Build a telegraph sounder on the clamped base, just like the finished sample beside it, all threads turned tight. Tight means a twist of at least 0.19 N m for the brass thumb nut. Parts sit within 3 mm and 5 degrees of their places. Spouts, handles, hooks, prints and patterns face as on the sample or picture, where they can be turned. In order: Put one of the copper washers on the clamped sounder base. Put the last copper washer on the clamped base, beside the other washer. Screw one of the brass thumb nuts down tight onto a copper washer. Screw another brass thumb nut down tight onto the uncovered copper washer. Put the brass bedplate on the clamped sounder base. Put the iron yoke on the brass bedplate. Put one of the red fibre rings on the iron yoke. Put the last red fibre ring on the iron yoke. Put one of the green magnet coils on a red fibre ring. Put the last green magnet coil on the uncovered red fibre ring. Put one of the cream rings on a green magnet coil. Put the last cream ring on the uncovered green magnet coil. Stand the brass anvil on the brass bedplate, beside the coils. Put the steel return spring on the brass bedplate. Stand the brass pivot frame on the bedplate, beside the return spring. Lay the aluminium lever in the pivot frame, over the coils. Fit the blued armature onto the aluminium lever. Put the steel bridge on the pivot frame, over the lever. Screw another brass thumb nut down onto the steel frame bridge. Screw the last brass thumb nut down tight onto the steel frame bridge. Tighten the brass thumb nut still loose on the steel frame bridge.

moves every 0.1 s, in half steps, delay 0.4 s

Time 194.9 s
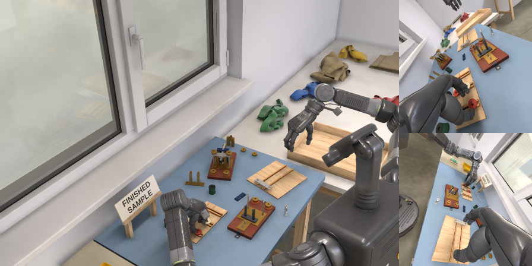C533 R588745600500600500411500455069t515505625i524588625m506589625r490540566l478539559e679715591 L488781530501600503450503414037t515479625i524427625m507428626r490460566l478461559e488762440

L500508500
hold
Lt500496500i500503500m500503500
L501500497t500494500i500505500m500506500
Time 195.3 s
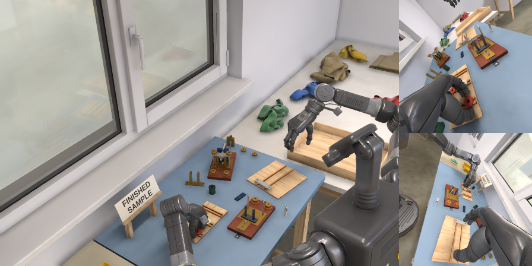C533 R588745600500600500411500455069t515505625i524588625m506589625r490540566l478539559e679715591 L488787530501600503450503414037t515479625i524427625m507428626r490460566l478461559e489764439

Lt500493500i500505500
Lt500492499i500505500m500506500
Lt500492499i500505500m500506500
Li500506500m500506500
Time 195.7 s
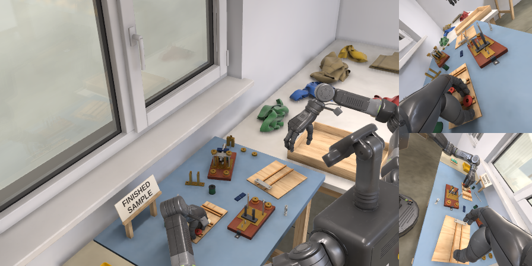C533 R588745600500600500411500455069t515505625i524588625m506589625r490540566l478539559e679715591 L487787530501600503450503414035t515479625i524429625m507429626r490460566l478461559e489764439

Lt500499499i500501499m500502499
Lt500493498i499503499m500503498
Lt501487496i499504498m499505497r500500497l501500497
Lt501483496i499507498m499507497
